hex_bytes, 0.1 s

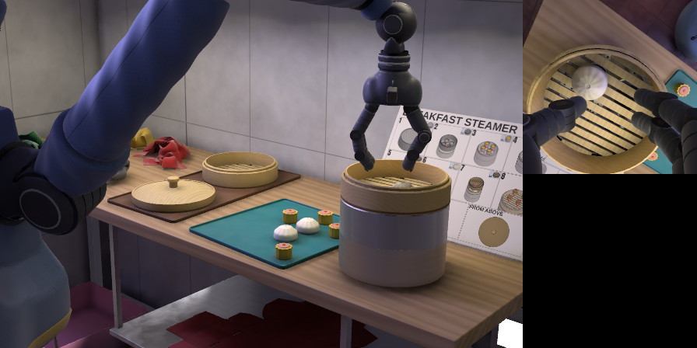R 250 388 1424, -1 100 -1, -97 0 23, 54, tips 0 -39 177, 15 37 178, -15 38 178. Base. Camera 1455, 0 28 96, 100 0 0

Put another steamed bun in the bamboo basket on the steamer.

79490D7D68037FC8EAA5A800800800800800800800800800800800800
